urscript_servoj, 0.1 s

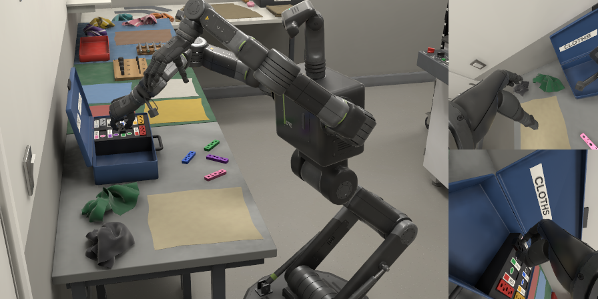R joints 116 54 -110 100 55 -84 47, 559 -382 977, -8 -49 -87, 99 -15 0, 8, tips 16 30 124, 15 63 125, 6 45 63, -10 43 56, -22 42 50. L joints 133 1 -83 66 87 -96 65, 499 -74 1227, 0 0 -100, -100 0 0, 96, tips 15 12 123, 21 -106 124, 4 -106 125, -13 -107 122, -28 -104 102. Torso joints 234. Base. Camera 1084 1467 1808, -40 -80 -44, -89 45 -1
servoj([2.0328, 0.9351, -1.9233, 1.7471, 0.9614, -1.4611, 0.8226]) # right
rq_move(233) # right
set_thumb([0.016, 0.030, 0.124]) # right
set_index([0.015, 0.063, 0.125]) # right
set_middle([0.006, 0.045, 0.063]) # right
set_ring([-0.010, 0.043, 0.056]) # right
set_little([-0.022, 0.042, 0.050]) # right
servoj([2.3153, 0.0131, -1.4480, 1.1534, 1.5243, -1.6841, 1.1387]) # left
rq_move(0) # left
set_thumb([0.015, 0.012, 0.123]) # left
set_index([0.021, -0.106, 0.124]) # left
set_middle([0.004, -0.106, 0.125]) # left
set_ring([-0.013, -0.107, 0.122]) # left
set_little([-0.028, -0.104, 0.102]) # left
set_torso([0.234])
set_base([0.000, 0.000, 0.0000])

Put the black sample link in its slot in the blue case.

servoj([2.0589, 1.0255, -1.9522, 1.7484, 0.9502, -1.4332, 0.7799]) # right
rq_move(255) # right
set_thumb([0.016, 0.040, 0.122]) # right
set_index([0.017, 0.053, 0.122]) # right
set_ring([-0.011, 0.043, 0.056]) # right
set_little([-0.021, 0.042, 0.050]) # right
servoj([2.3190, 0.0125, -1.4465, 1.1503, 1.5252, -1.6864, 1.1365]) # left
set_torso([0.232])
